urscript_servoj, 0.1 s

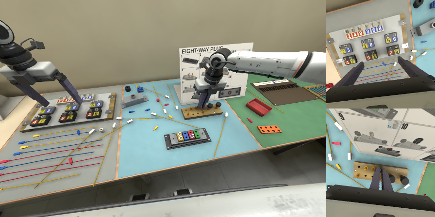R joints 96 43 -107 86 -85 77 38, 520 -255 40, 0 0 -100, 8 -100 0, 7. L joints 120 54 -124 82 108 -84 22, 510 390 147, 0 0 -100, 0 -100 0, 128. Torso joints 282. Base. Head -6 50. Camera 147 -8 485, 64 -6 -76, -10 -100 0
servoj([1.6672, 0.7456, -1.8626, 1.5054, -1.4862, 1.3515, 0.6608]) # right
rq_move(241) # right
servoj([2.0902, 0.9426, -2.1639, 1.4263, 1.8885, -1.4620, 0.3766]) # left
rq_move(0) # left
set_torso([0.282])
set_base([0.000, 0.000, 0.0000])
set_head([-0.0996, 0.8696])

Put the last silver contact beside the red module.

servoj([1.7066, 0.7548, -1.8438, 1.5237, -1.4647, 1.3979, 0.6669]) # right
rq_move(255) # right
set_head([-0.0979, 0.8696])
